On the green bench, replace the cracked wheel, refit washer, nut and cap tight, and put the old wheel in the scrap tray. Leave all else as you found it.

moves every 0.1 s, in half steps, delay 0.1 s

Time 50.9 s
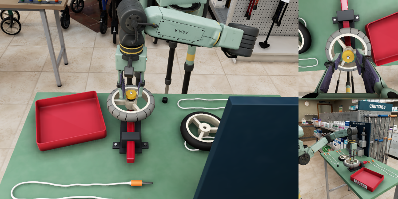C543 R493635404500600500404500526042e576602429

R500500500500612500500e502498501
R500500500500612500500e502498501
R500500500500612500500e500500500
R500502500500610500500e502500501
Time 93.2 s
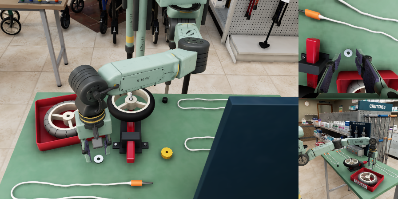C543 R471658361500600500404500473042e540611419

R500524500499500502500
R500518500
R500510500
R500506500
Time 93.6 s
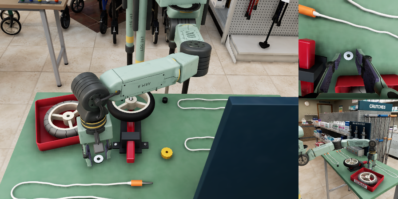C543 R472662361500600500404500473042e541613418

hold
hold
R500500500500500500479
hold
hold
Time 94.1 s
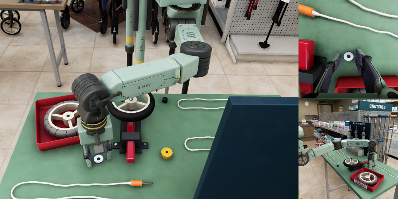C543 R472663361500600500404500473037e541613418

hold
hold
hold
R500500500500500500495
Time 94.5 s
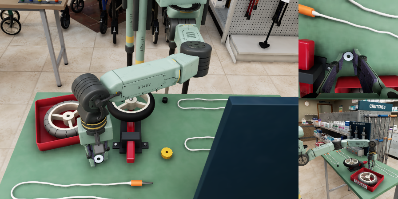C543 R472663361500600500404500473024e541613418

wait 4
R500486500
R498468499
R500446500
R502428501
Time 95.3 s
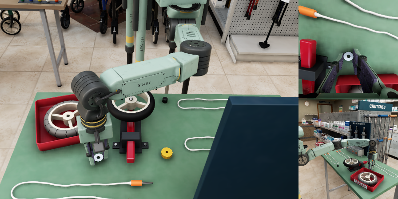C543 R471658361500600500404500473024e540610419

R504414505
R504402511
R512404527
R523412545
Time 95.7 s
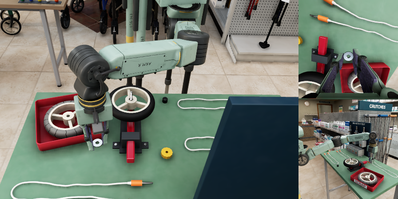C543 R472639363499600500404499473024e538601422

R535432564
R541452579e575476514
R545472587
R547486591
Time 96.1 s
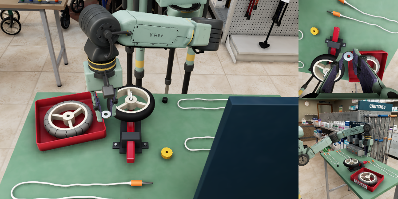C543 R480625378500600499404499473024e554594426

R548498592
R545506587
R537514573
R531518561
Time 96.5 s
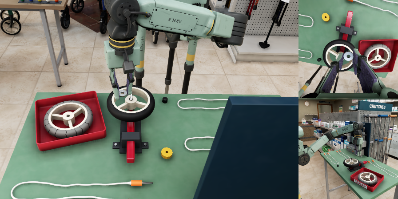C543 R489625396500600499404499473024e570593431

R520524543
R512526524
R504522508
R502516501
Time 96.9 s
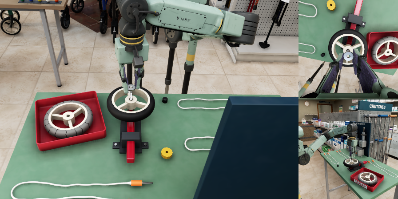C543 R493630404500600500404500473024e576594432

hold
hold
hold
R500502500
R497504500
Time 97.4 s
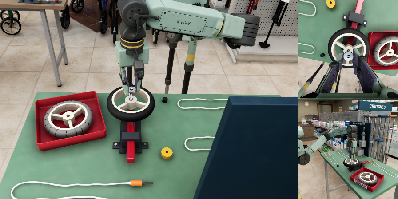C543 R493631404500600500404500473024e576595432

R498506499
R500508500
R500510500
R500512500
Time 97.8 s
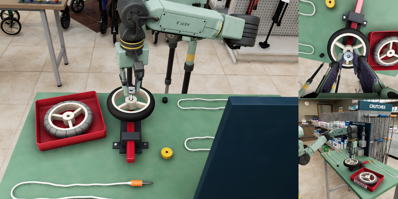C543 R493633404500600500404500473024e576595432

R500512500
R500510500
R500510500
R500510500
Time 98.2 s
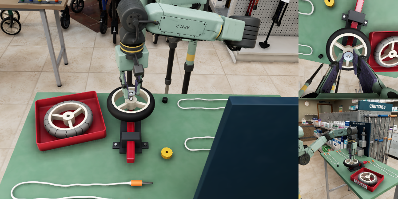C543 R493635404500600500404500473024e577596432

R500512500
R500512500
R500510500
R500510500
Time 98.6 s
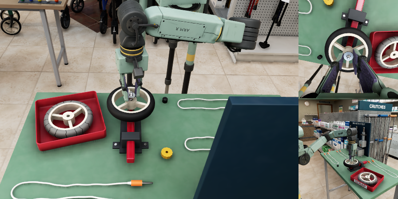C543 R493637404500600500404500473024e577597431

R500512500
R500512500
R500510500
R500510500
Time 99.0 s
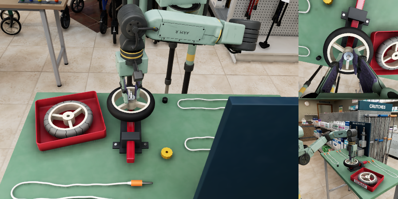C543 R493640404500600500404500473024e577598431

R500508500
R500500500
hold
hold
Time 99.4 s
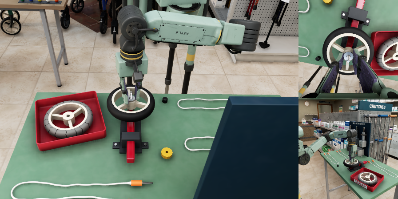C543 R493640404500600500404500473024e577598431

hold
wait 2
R500500500500500500516
hold
hold
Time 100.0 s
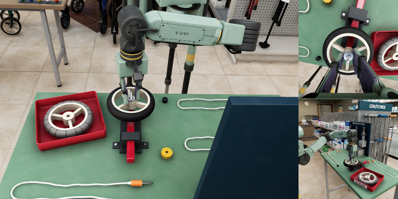C543 R493640404500600500404500473030e577598431

hold
hold
hold
R500484500
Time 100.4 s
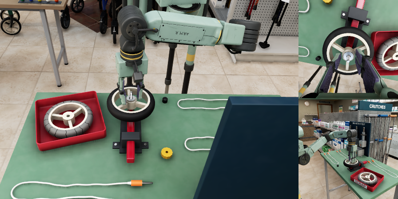C543 R493640404500600500404500473041e577598431

R500466500
R501450498
R504444495500500500508
R516450479
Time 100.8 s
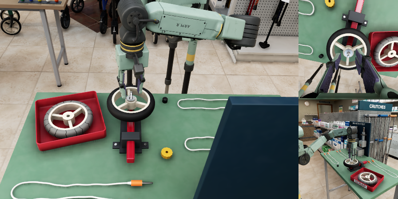C543 R494631404500600500404500473042e576594432

R533462460
R550476437
R560488420
R568502413
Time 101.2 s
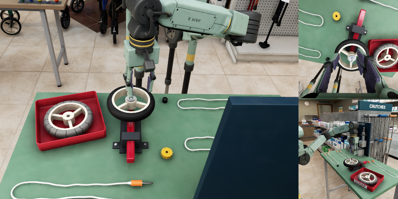C543 R503625391499600500404500473049e577594433

R569514412
R565532417
R557550425
R545574441e514546485
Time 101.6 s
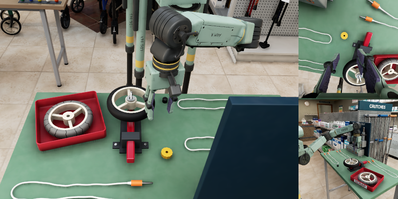C543 R517631373499600501404500472049e579599432

R533590457
R519592474
R507576490
R501560498
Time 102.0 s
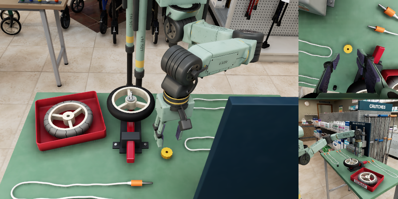C543 R522649367500600500404500472049e583609430

R500542500
R500528500
R500518500
R500508500
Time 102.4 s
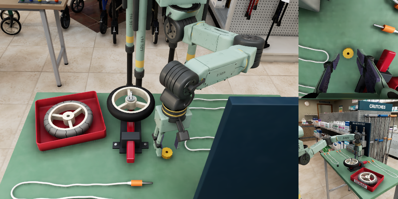C543 R522656367500600500404500473049e585612430

hold
hold
R500510500
R500518500
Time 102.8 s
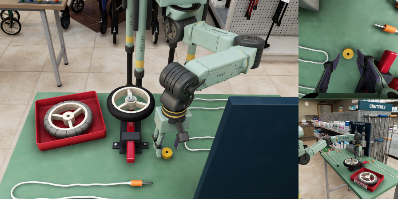C543 R522657367500600500404500473049e585612430

R500520500
R500516500
R500512500
R500510500
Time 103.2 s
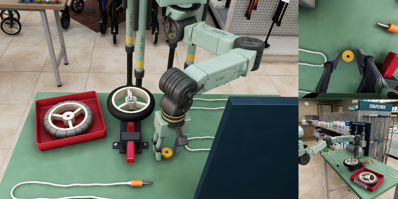C543 R522661367500600500404500472049e586614430

hold
hold
R500500500500500500480
hold
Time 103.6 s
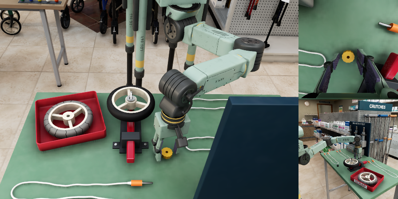C543 R522661367500600500404500472049e586615430

hold
hold
hold
hold
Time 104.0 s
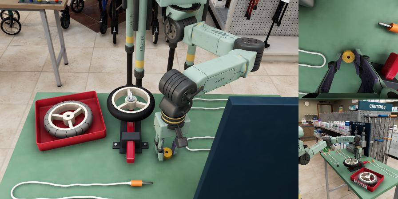C543 R522661367500600500404500472033e586615430

hold
R500500500500500500495
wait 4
R500484500
R500464500
R500438500500496500500
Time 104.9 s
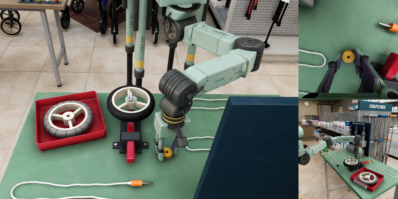C543 R522659367500600500404500472033e585613430

R498420503501488498500
R493402510501470498500
R483398520500452500500
R468404539500442500500
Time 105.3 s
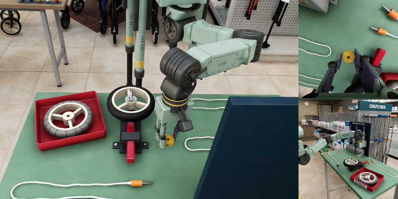C543 R521641368500600500409500458033e581602431

R457420557500440500500
R443444572500438500500e488458516
R436464582500436500500
R432484587503436500500
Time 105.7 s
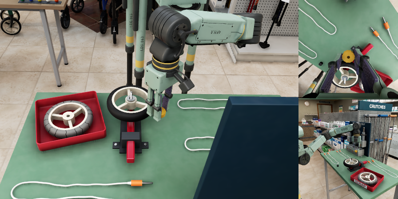C543 R510626382500600499437499422033e578591435

R436496585502438501500e488480506
R441506575502436501500e490496497
R450514563502438501500e490490500
R463518545502448501500e492484507
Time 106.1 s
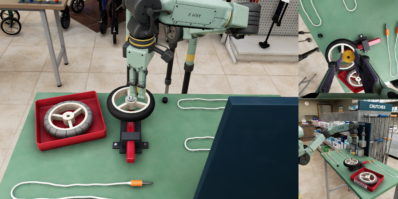C543 R497625399501600499480500402033e576587436

R478520529502458501500e497488508
R490518513502476501500
R498516503
R500510500500498500500
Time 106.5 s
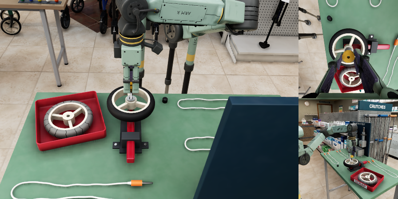C543 R493629404500600500505500400033e575586437

hold
hold
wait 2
R500502497
R500506497
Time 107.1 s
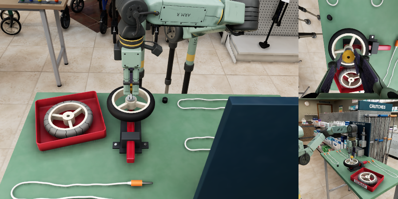C543 R493630404500600500505500400033e575586437

R500508500
R500510500
R500510500
R500510500
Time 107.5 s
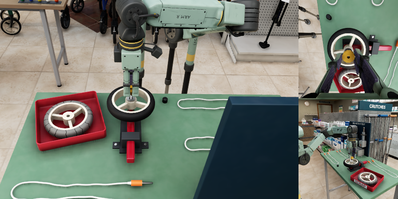C543 R493632404500600500505500400033e575587437

R500510500
R500512500
R500512500
R500510500
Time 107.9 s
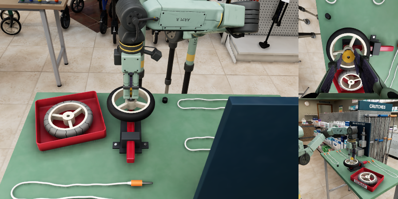C543 R493635404500600500505500400033e576587436

R500510500
R500510500
R500510500
R500500500
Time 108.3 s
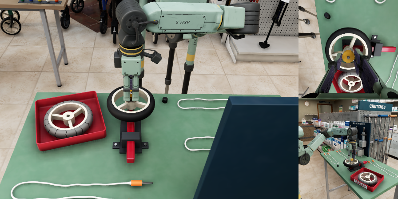C543 R493636404500600500505500400033e576588436

hold
hold
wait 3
R501500498499526502500
R501500498499554502500
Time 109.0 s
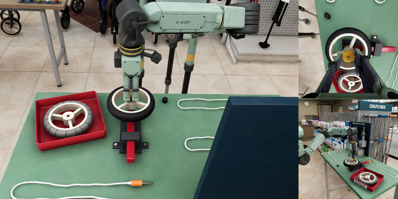C543 R493636404500600500503500400033e577589436

R501500498500580500500
R498500499500602500500
R498500499500610500500e496546475
R498500499500610500500
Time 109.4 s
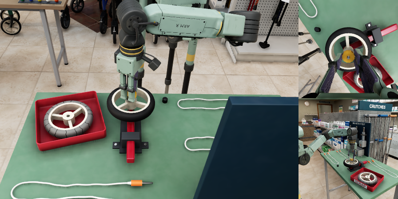C543 R493636404500600500442500419033e576597432

R500500497500612500500
R498500499500610500500e497524488
R498500499500614500500e499512494
R498500499500606500500e500500500
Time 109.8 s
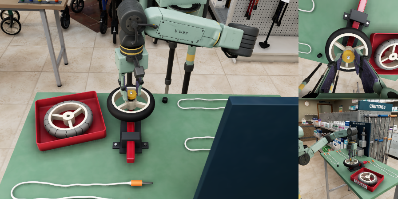C543 R493636404500600500401500488033e576602429

R498500499500582500500e502492504
R498500499500552500500
R498500499500540500500
R498500499500538500500
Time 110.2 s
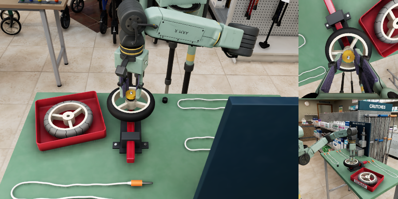C543 R493636404500600500409500541033e576602429

R498500499500538500500
R498500499500542500500e502492504
R498500499500566500500e502492504
R498500499500594500500e500494503
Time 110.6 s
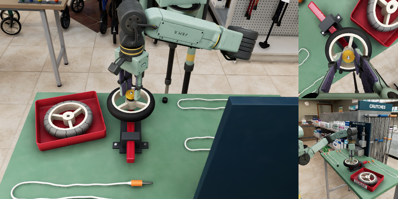C543 R493636404500600500427500569033e576602429

R498500499500610500500e500500500
R497500500500612500500e502498501
R497500500502612501500e500500500
R499500502502612501500e500494503
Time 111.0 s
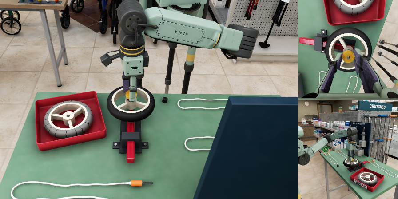C543 R493636404500600500499500600033e576602429

R499500502500614500500e500500500
R499500502500608500500e500500500
R500500500500580500500e500492503
R500500500500554500500
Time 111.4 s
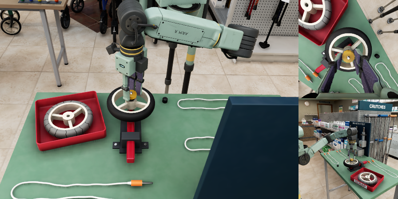C543 R493636404500600500571500571033e576601429

R500500500500540500500
R500500500500536500500
R500500500500538500500e497506498
R500500500500542500500e501490506
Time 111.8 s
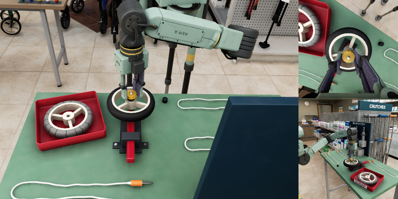C543 R493636404500600500589500546033e576603428

R500500500500568500500e500492503
R500500500500594500500e498506496
R500500500500610500500e498502499
R500500500500614500500e498502499
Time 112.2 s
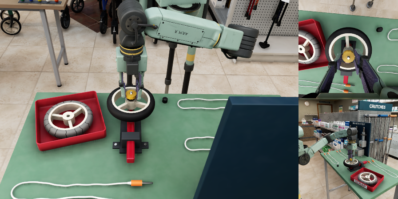C543 R493636404500600500600500492033e576603429

R500500500500614500500e500498500
R500500500500608500500
R500500500500590500500
R500500500500566500500
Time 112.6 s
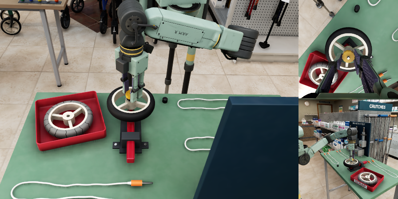C543 R493636404500600500562500421033e575605427

R500500500500538500500
hold
hold
hold
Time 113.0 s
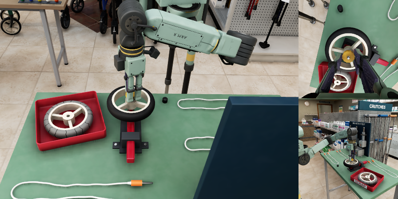C543 R493636404500600500542500409033e575607426

R501500498500500500510
R501500498500500500509
hold
hold
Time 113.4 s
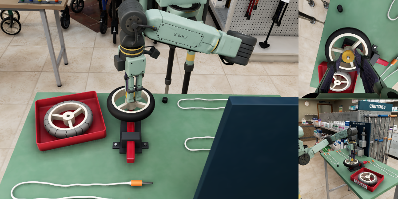C543 R493636404500600500542500409042e575607426

hold
hold
R499500502500486500500e501488506
R499500502500462500500
R500500500500434500500
